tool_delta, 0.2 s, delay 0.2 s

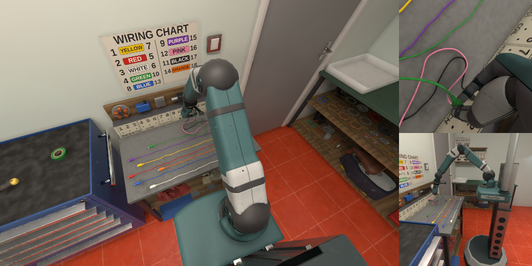R -33 703 665, 46 73 51, -82 57 -7, 0, tips 15 37 124, 16 58 126, 7 45 63. Base. Camera 828, 0 80 60, 100 0 0

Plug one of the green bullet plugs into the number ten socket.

R492597513494487470500t503519493i503482492m500500500 B500500500
